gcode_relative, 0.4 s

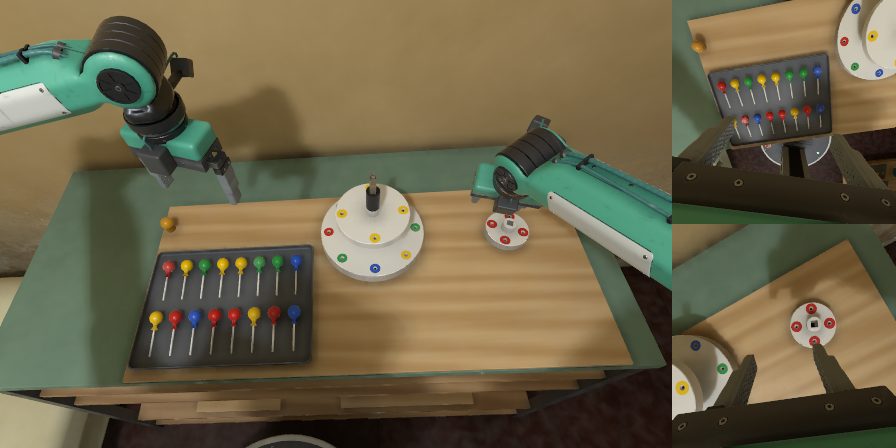R 740 -269 168, 39 0 -92, 1 -100 0, 65. L 519 187 326, 0 0 -100, 0 -100 0, 110. Base. Camera 246 -153 763, 51 22 -83, 31 -95 -7

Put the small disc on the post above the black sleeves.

T1 G91 G1 X21.1 Y-48.4 Z-58.5 A0.0 B-2.4 C-3.5 S64.6
T2 G91 G1 X0.1 Y-0.4 Z0.0
